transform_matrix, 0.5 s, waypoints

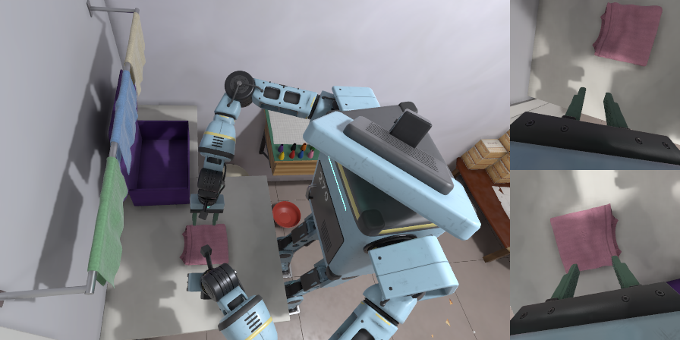R 449 -82 114, 10 24 -96, 99 -2 10, 60. L 472 137 160, 25 -25 -93, -96 1 -26, 34. Base. Camera 464 376 1139, -18 -54 -82, -98 13 13
right matrix: -0.004 0.994 0.105 0.449 0.970 -0.022 0.243 -0.082 0.244 0.102 -0.964 0.114; gripper: 0.060
left matrix: -0.079 -0.965 0.252 0.472 -0.967 0.013 -0.255 0.137 0.243 -0.264 -0.934 0.160; gripper: 0.034
base: 0.000 0.000 0.000

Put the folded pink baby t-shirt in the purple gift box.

right matrix: 0.008 0.982 0.190 0.385 0.999 -0.017 0.046 -0.041 0.048 0.190 -0.981 0.062; gripper: 0.057
left matrix: -0.079 -0.965 0.252 0.472 -0.967 0.013 -0.255 0.137 0.242 -0.264 -0.934 0.160
